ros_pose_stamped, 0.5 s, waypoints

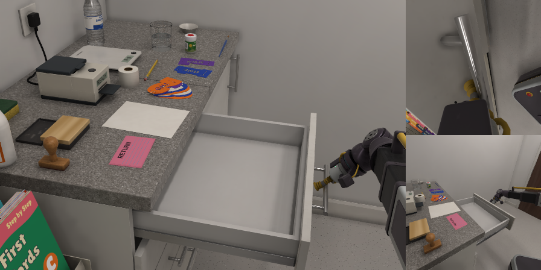R 620 -347 753, 45 45 -77, -54 -54 -64, 40. Camera 3 389 1459, 72 -45 -52, -52 -85 2
pose: {position: {x: 0.6198, y: -0.3466, z: 0.7531}, orientation: {x: -0.869, y: 0.358, z: -0.131, w: 0.316}}
gripper: {position: 0.0400}

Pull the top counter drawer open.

pose: {position: {x: 0.5863, y: -0.3800, z: 0.7532}, orientation: {x: -0.869, y: 0.358, z: -0.131, w: 0.315}}
